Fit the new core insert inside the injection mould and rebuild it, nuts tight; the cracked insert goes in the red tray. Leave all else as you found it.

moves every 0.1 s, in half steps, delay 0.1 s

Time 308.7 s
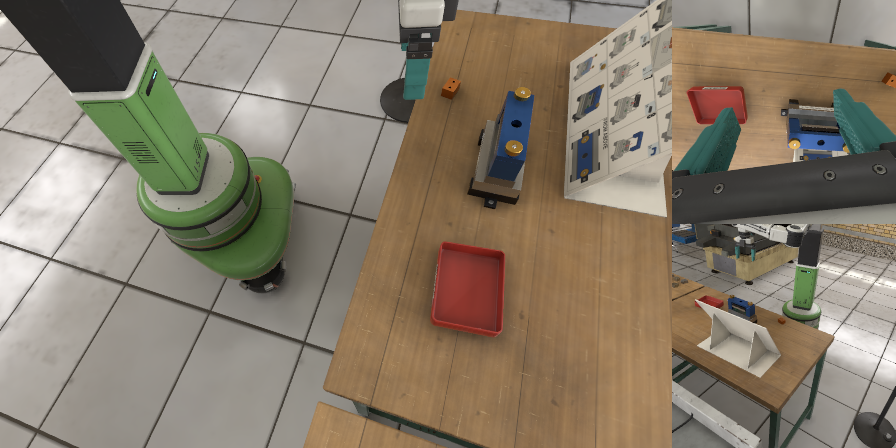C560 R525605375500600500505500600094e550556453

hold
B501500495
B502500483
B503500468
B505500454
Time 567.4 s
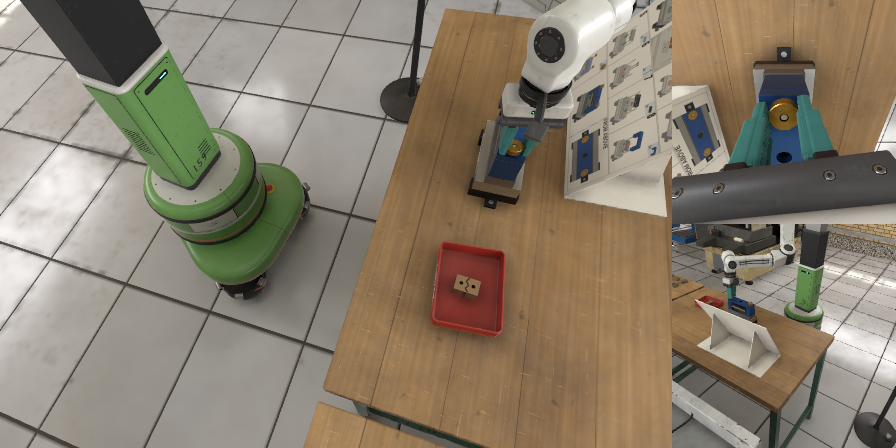C560 R574649370500600500407500536028e535583443

R502500501500626500500
R502500501500626500500e509476501
R502500501500624500500
R503500499500624500500
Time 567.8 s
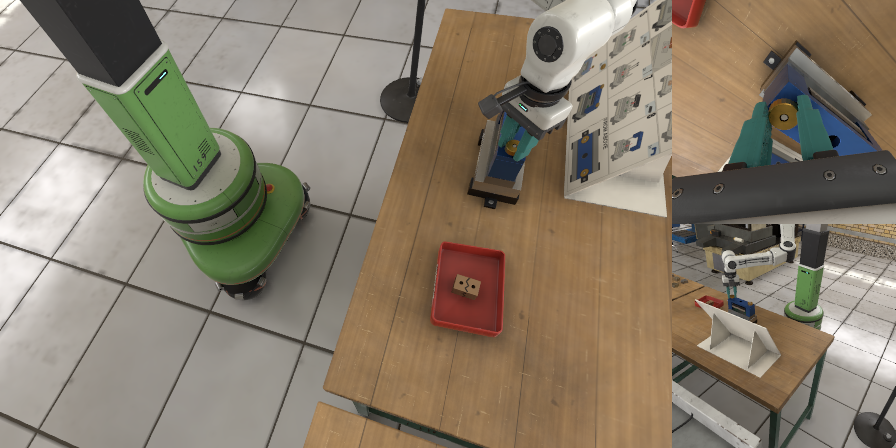C560 R574649370500600500469500595028e537578443

R503500499500626500500e508480498
R503500499500626500500
R503500499501626498500e508476498
R501500498501624498500
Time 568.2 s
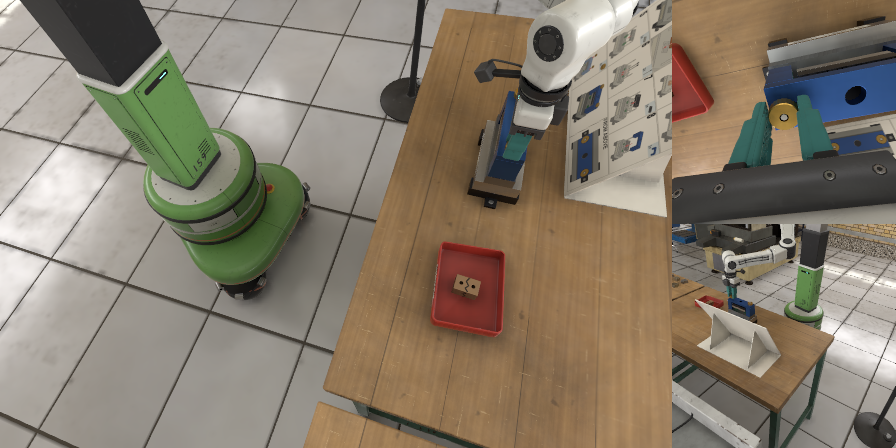C560 R574649370500600500554500584028e538575443

R501500498501624498500
R501500498501626498500e505484496
R501500498500626500500
R501500498500626500500
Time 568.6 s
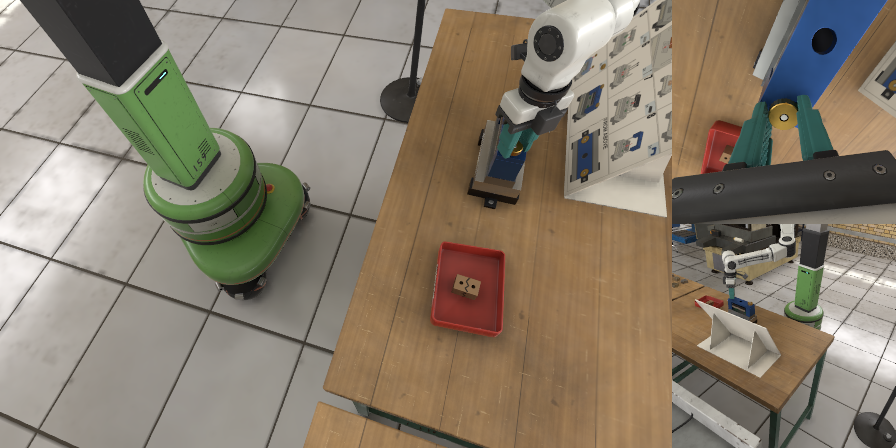C560 R574649371499600500599501510028e539572443

R501500498500626500500e504488498
R499500497500626500500
R499500497500624500500e505486496
R499500497500624500500
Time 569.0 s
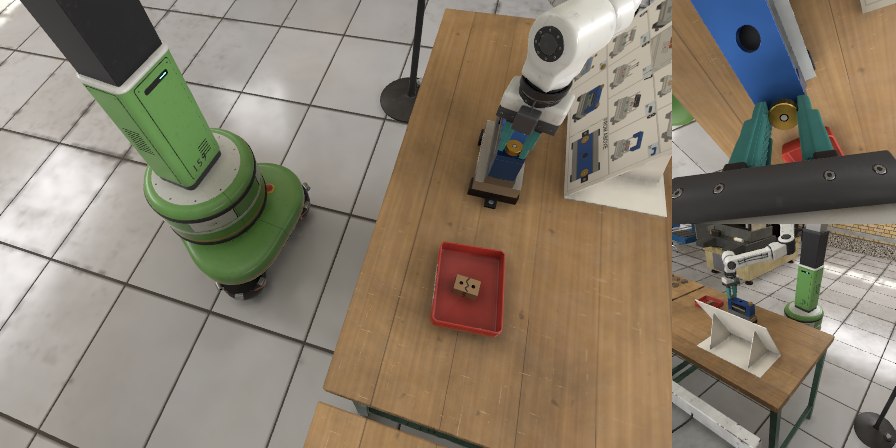C560 R574649370500600500570500429028e540569442

R499500497500624500500e504486498
R498500499500624500500
R498500499500624500500e503486499
R498500499500618500510
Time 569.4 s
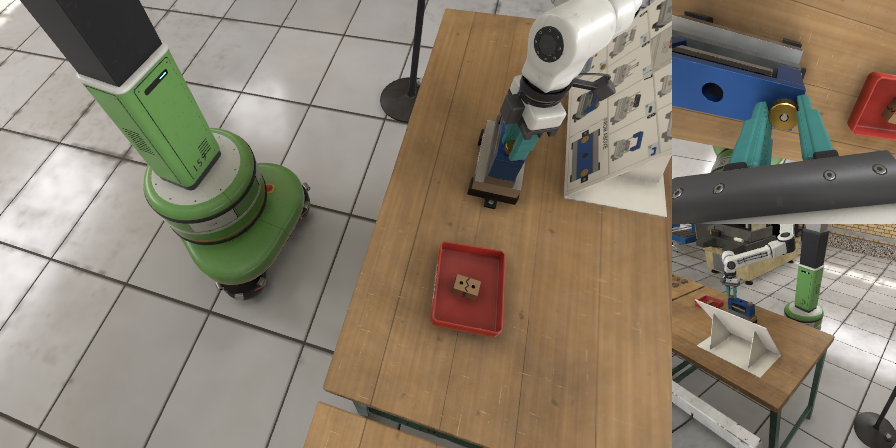C560 R574649370500600500489500401028e540567442

R498500499500576500508
R500500500500530500500
hold
R500498500500492500500
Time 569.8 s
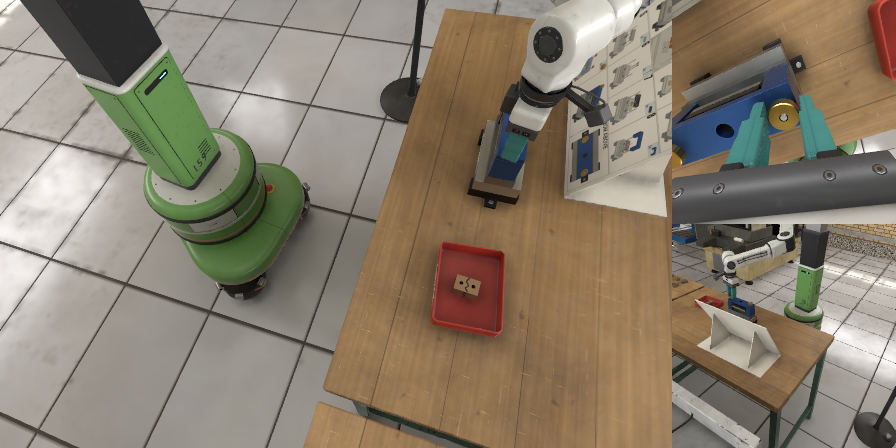C560 R574649370500600500447500415038e540567442

R500498500500450500500
R500500500500404500500e498504503
R499500502500380500500
R499500502500376500500e498504503
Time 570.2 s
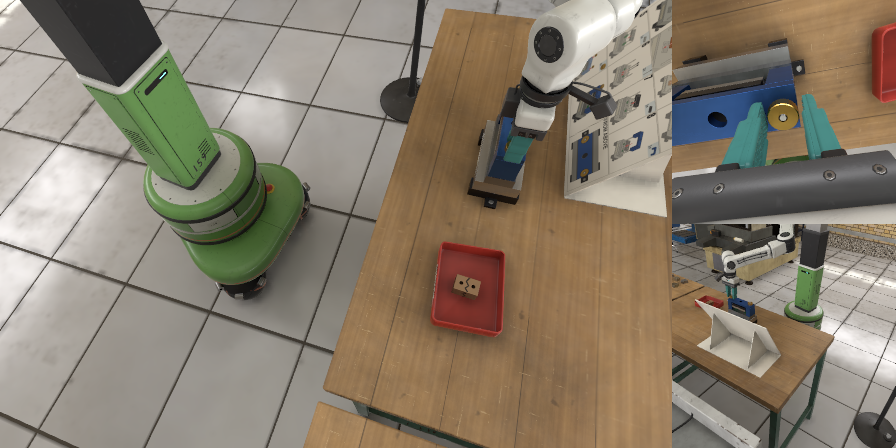C560 R574649370500600500489500401036e540568442

R500500500500376500500
R500498500500376500500
R498498499500376500500e496512502
R500500500500376500500
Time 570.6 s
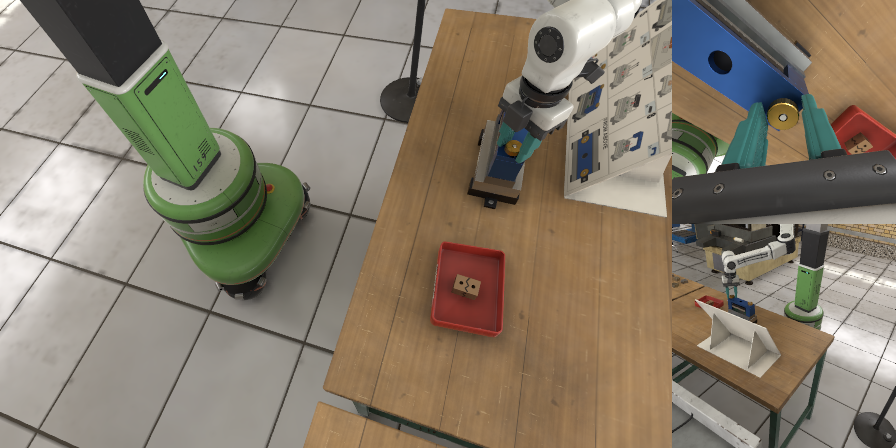C560 R574649370500600500570500429036e539570443

R500500500500376500500e497510501
R500500500500376500500
R500498500500376500500e497510501
R498500499500376500500
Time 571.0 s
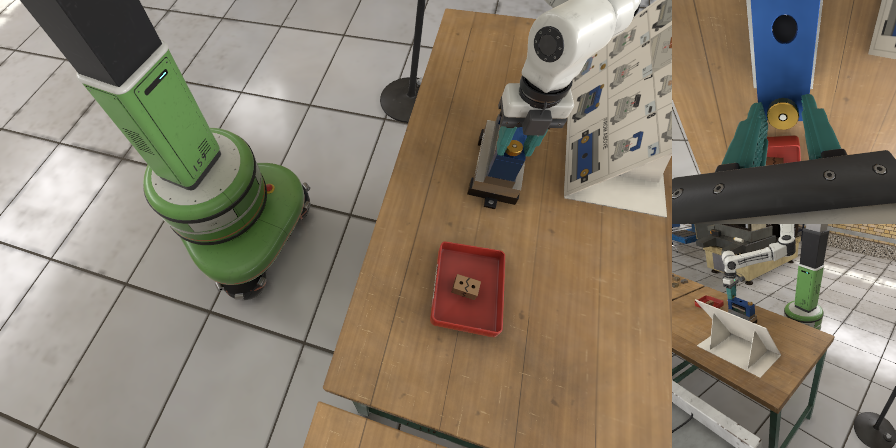C560 R574649370500600500599500510036e539573443

R500500500500376500500e496510502
R498500499500376500500
R500498500500376500500
R499500502500376500500e494516501
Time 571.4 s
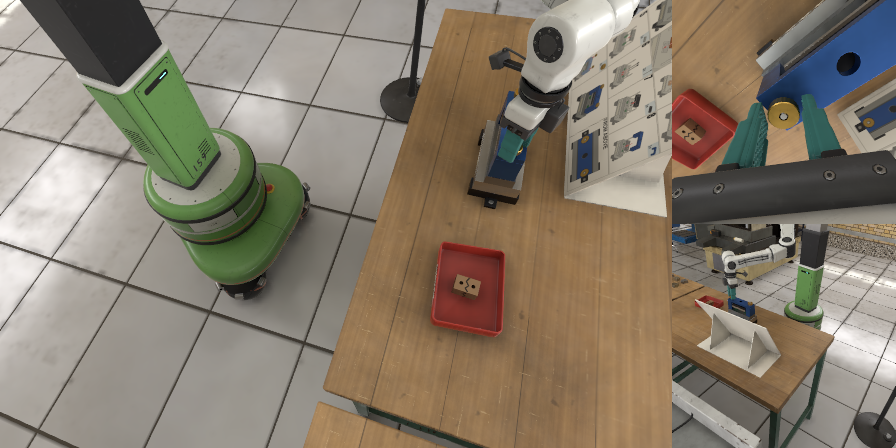C560 R574649370500600500555500584036e538576443

R499500502500376500500
R500498500500376500500e496514500
R498500499500376500500
R500500500500376500500e494518498
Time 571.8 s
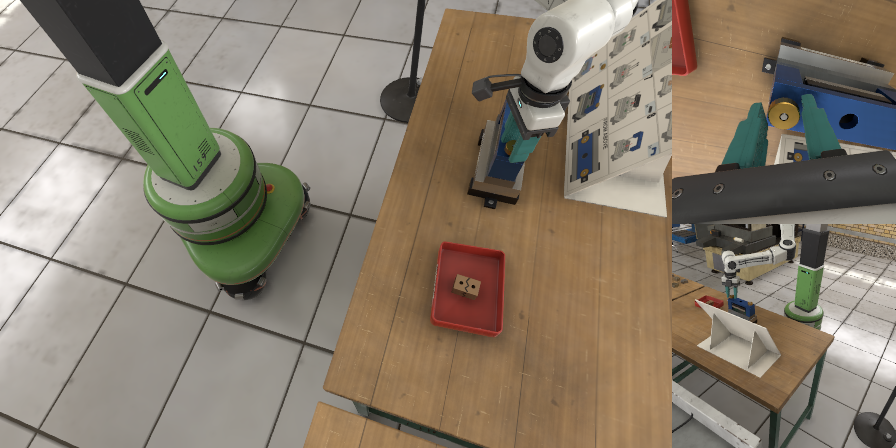C560 R574649370500600500469500595036e537579443

R500500500500376500500
R500498500500376500500e491520499
R500500500498376499500
R500500500500384500464e491520499
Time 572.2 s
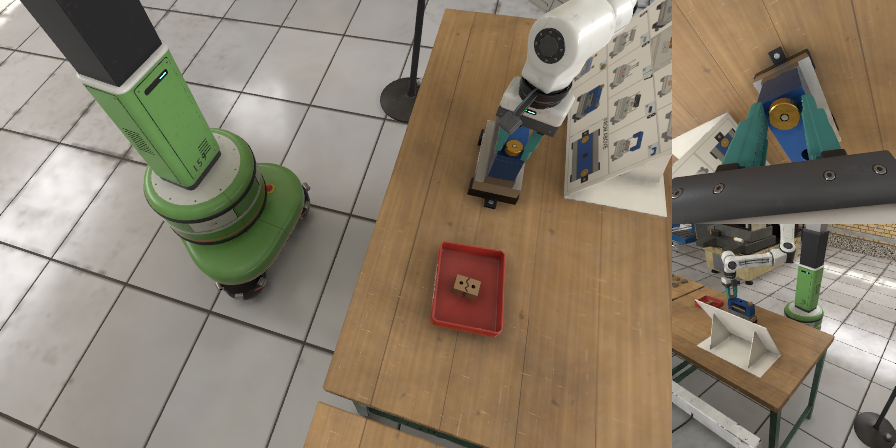C560 R574649370500600500407500536036e535584443

R500500500500424500500
hold
hold
hold
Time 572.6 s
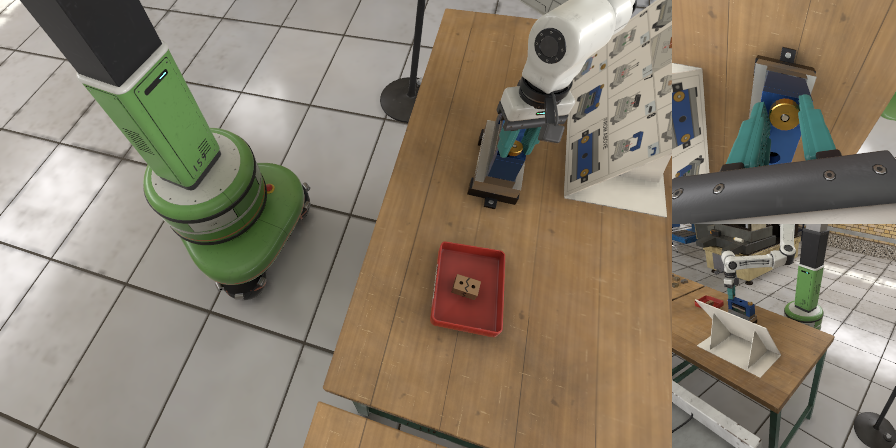C560 R574649370500600500400500492028e534586442

hold
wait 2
R500498500500546500500
R500498500500594500500e507482504
R500498500500616500500
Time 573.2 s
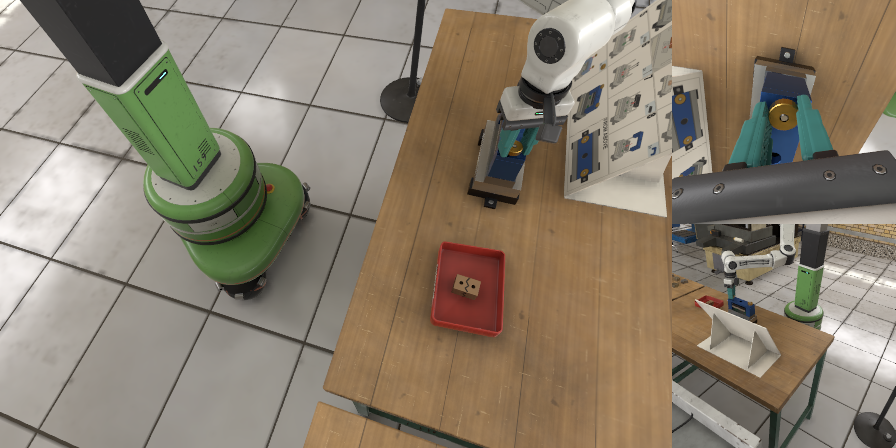C560 R574649370500600500401500513028e535584443

R502498501500618500500e510476504
R502498501500618500500
R502498501500618500500e509476501
R502498501500618500500
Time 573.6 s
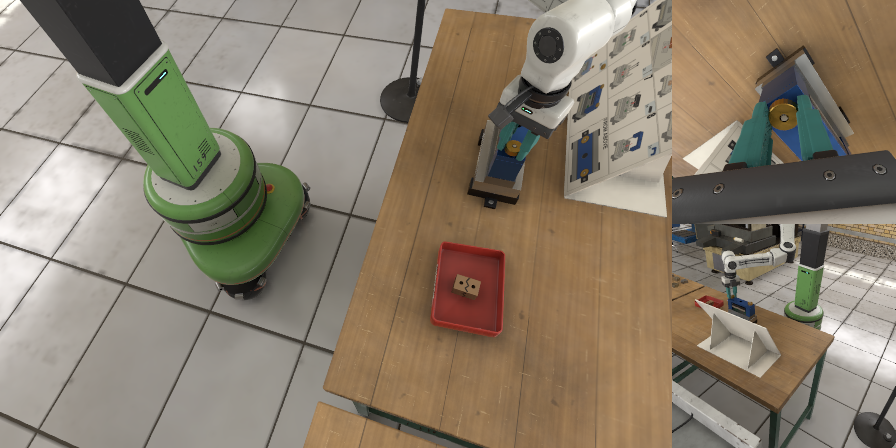C560 R574649370500600500443500582028e536580443

R503498499500618500500e507478500
R503498499501618498500
R503500499501618498500e506478502
R503500499500618500500
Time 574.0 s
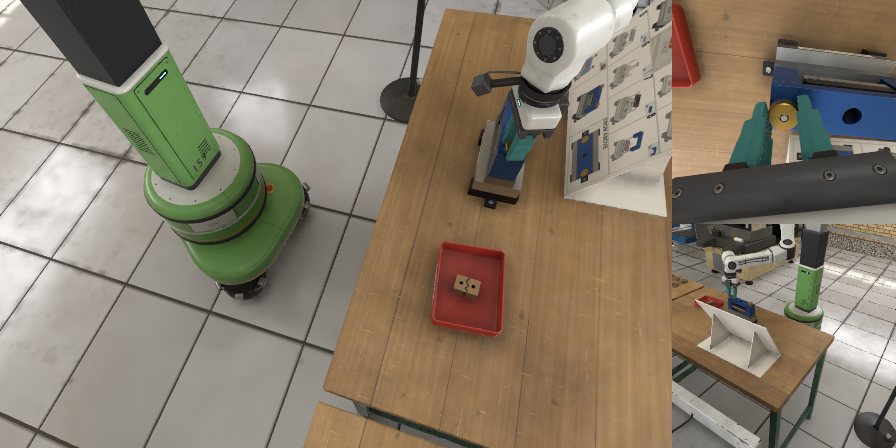C560 R574649370499600500523500597028e538576443

R503500499500618500500
R501500498498618499500e506482499
R501500498498618499500
R501500498498618499500
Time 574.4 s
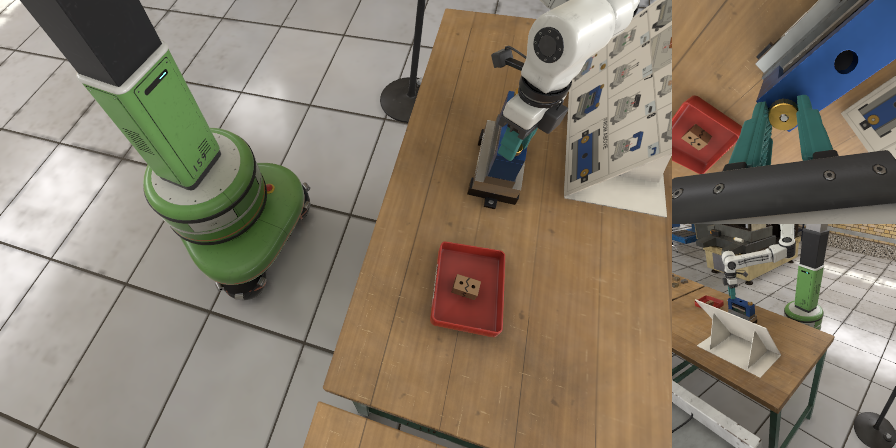C560 R574649371499600500588500548028e539573443

R501500498500618500500e504488498
R501500498500618500500
R501500498500618500500e504486498
R499500497500618500500
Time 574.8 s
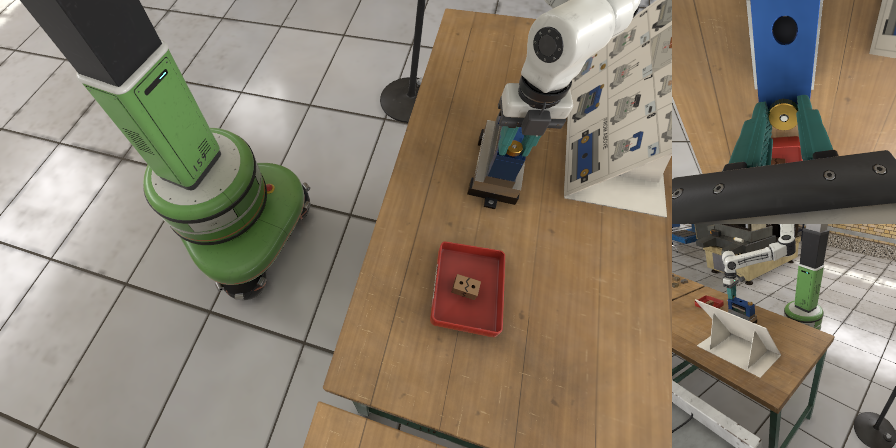C560 R574649371500600500594500466028e539570443

R499500497500616500500
R499500497500606500500e504486498
R499500497500594500500
R498498499500582500500
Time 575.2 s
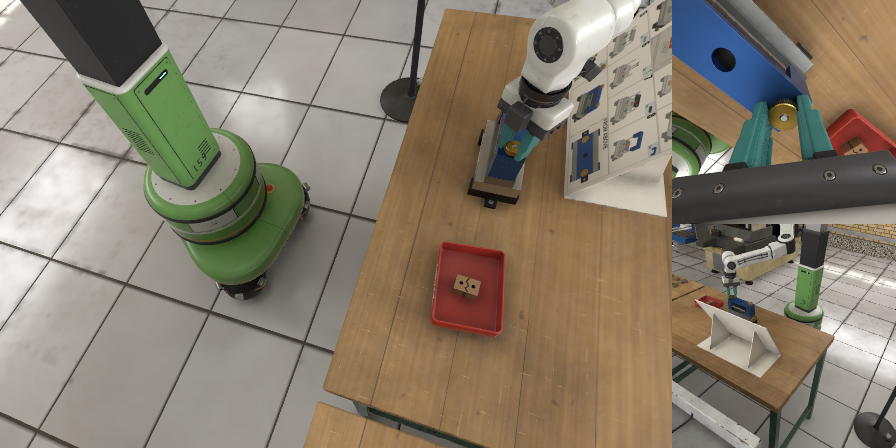C560 R574649370500600500543500410028e540568442

R500498500500570500500
R500498500498542499500
R501500498498516499500
R498500499500504500500
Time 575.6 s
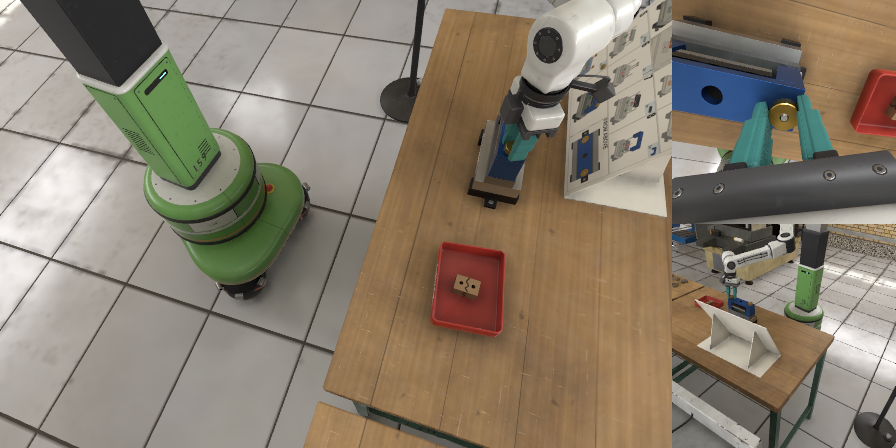C560 R574649370500600500506500400028e540568442

hold
hold
R498500499500502500522
hold
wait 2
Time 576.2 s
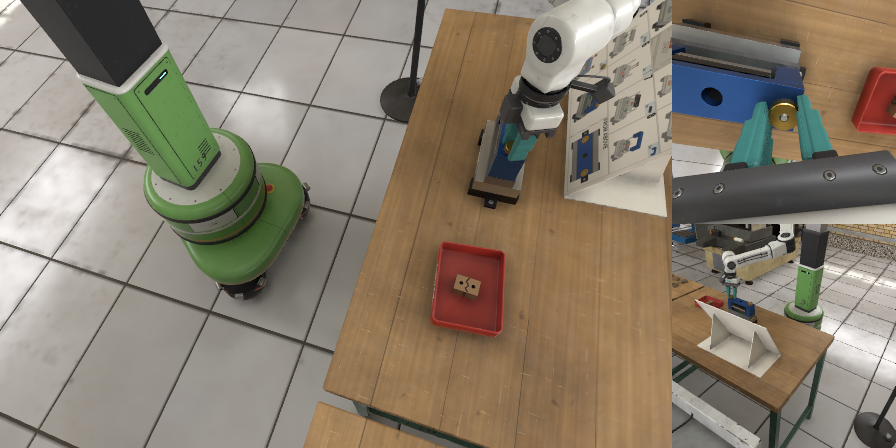C560 R574649370500600500505500400029e540568442

hold
hold
R502498501
hold
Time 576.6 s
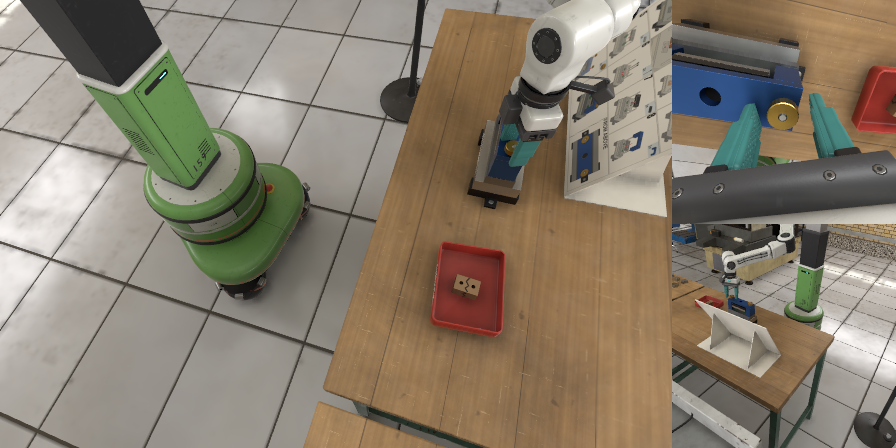C560 R574649370500600500504500400050e540568442

hold
hold
R499464502
R498428506500496500500e504454517
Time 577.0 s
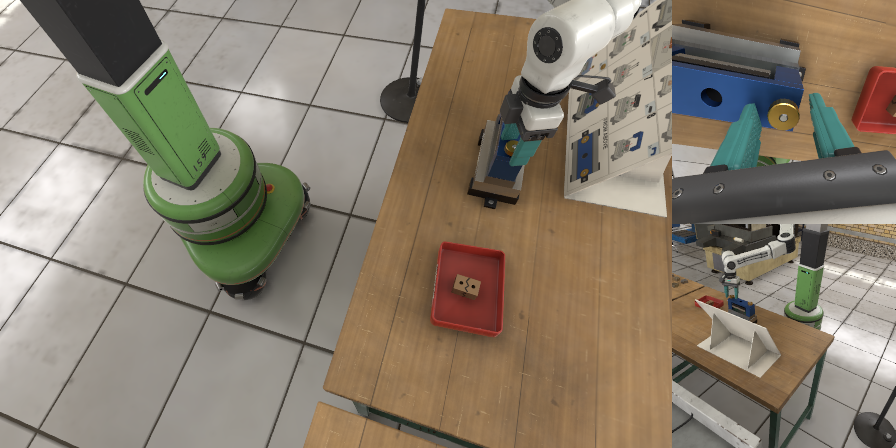C560 R574647370500600500504500400050e540567443

R501414529500484500500
R502424558500468500540
R505442593499450502540e468500584
R506454615499438502540e455516597
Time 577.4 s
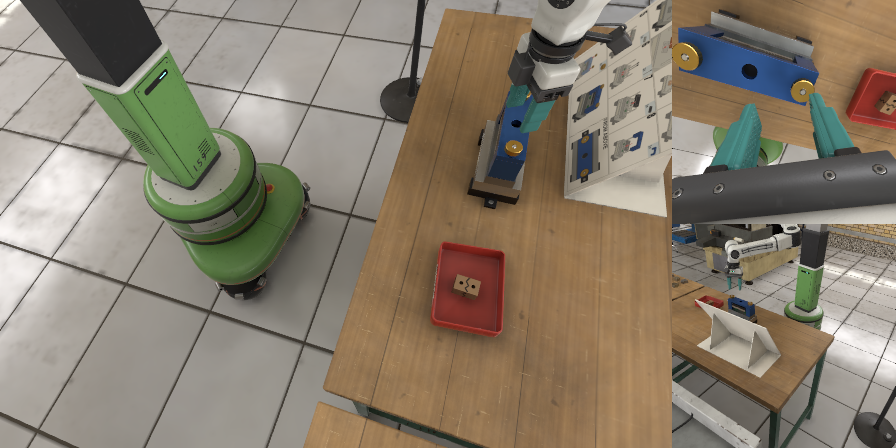C560 R575631381500600500526500403050e537559454

R506468617500436500540
R504472602502444501539
R503484563502466501500
hold
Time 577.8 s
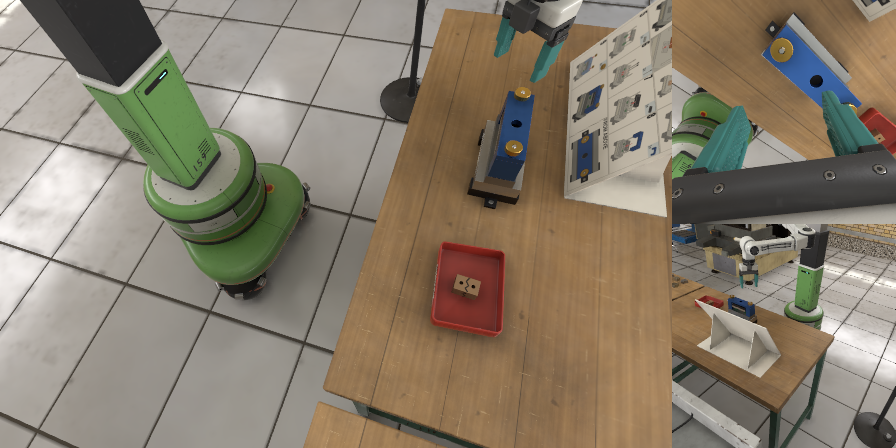C560 R576625402500600500560500420082e529560470

hold
hold
hold
hold
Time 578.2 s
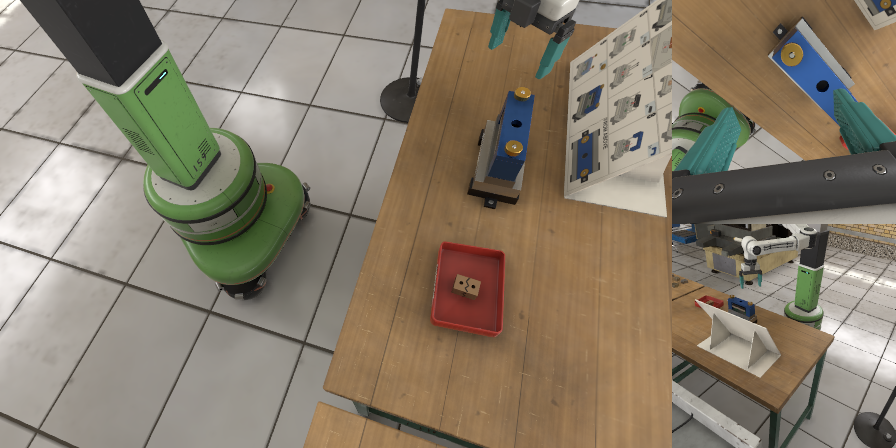C560 R576625402500600500560500420094e529560470

hold
hold
hold
hold
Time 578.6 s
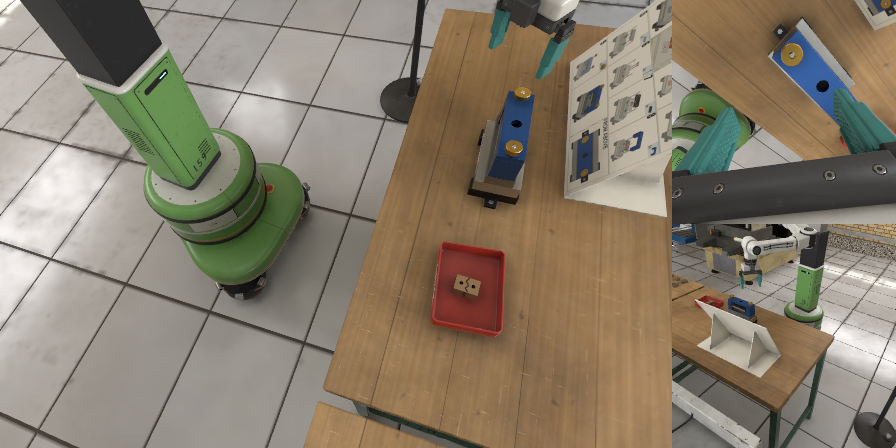C560 R576625402500600500560500420094e529560470

hold
hold
hold
hold
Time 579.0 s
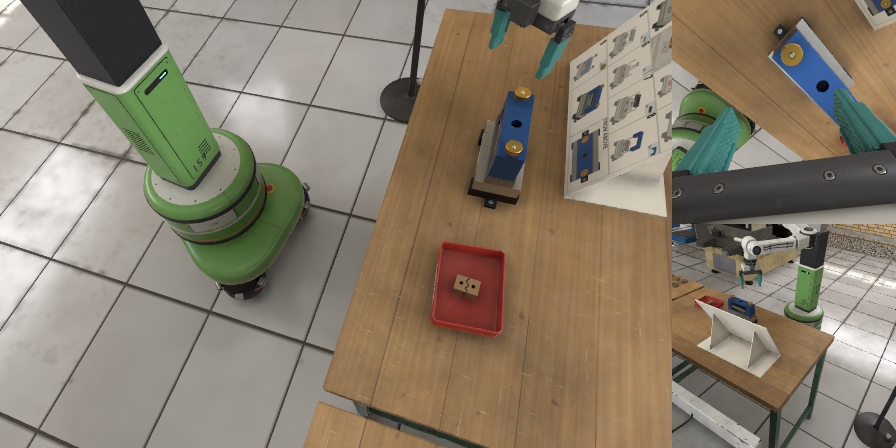C560 R576625402500600500560500420094e529560470

done
